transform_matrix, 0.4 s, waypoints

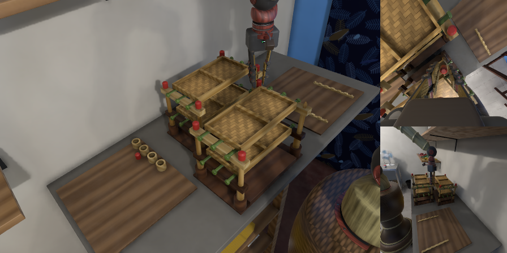R 528 -177 261, 0 0 -100, -57 -82 0, 27. Base. Camera 25 516 811, 60 -44 -67, -66 -74 -10
matrix: 0.823 -0.569 0.000 0.528 -0.569 -0.823 -0.001 -0.177 0.001 0.001 -1.000 0.261; gripper: 0.027
base: 0.000 0.000 0.000

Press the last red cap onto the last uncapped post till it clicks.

matrix: 0.823 -0.568 -0.001 0.527 -0.568 -0.823 -0.002 -0.178 0.000 0.003 -1.000 0.269; gripper: 0.032
